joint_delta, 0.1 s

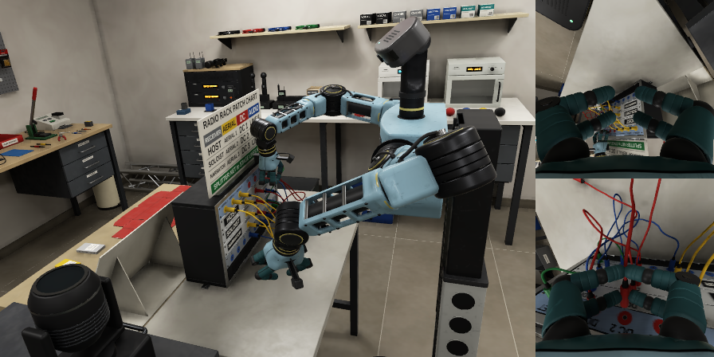R joints 102 24 -105 86 93 -93 -30, 511 -131 1040, 2 -26 -97, -1 97 -26, 0, tips 19 -6 108, 19 6 108, -19 12 108, -19 -11 107. L joints 44 131 -66 134 -43 42 22, 316 364 1045, 34 -43 -84, 79 61 1, 21, tips 19 18 109, 19 -19 109, -19 -19 109, -19 19 109. Torso joints 762. Base. Camera 15 1094 1607, 36 -85 -38, -93 -36 -8

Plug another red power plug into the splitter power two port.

R498497499492493505497500t500505497i500493495m500493495r500506496 L500500499499501501499499t500500500i500500500m500501500r500500500 B500500500
